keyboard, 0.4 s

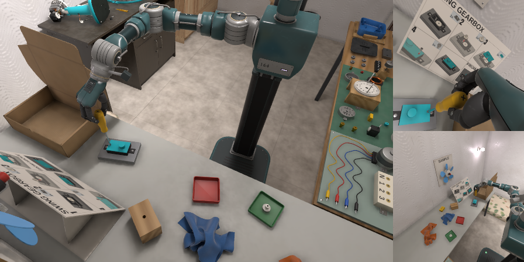R -312 651 606, -1 100 0, -59 0 -81, 19, tips 17 27 124, 25 63 125, 6 59 125, -10 43 55, -22 41 50. Base. Camera 1645, 4 76 65, 100 -5 0

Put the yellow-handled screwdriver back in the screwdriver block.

> d19 r24 s29 e3 x15 index 0 -1 -1
